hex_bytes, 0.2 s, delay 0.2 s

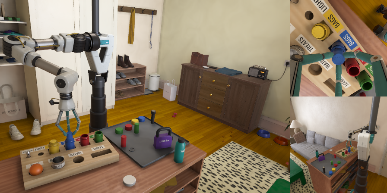R -362 607 989, 2 100 2, 60 -3 80, 27, tips 0 -20 198, 17 10 199, -17 10 199. Base. Camera 738, 3 35 94, 100 -8 0

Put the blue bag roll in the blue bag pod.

8077FB85A800800800EDF800800800800800800800800800800800800
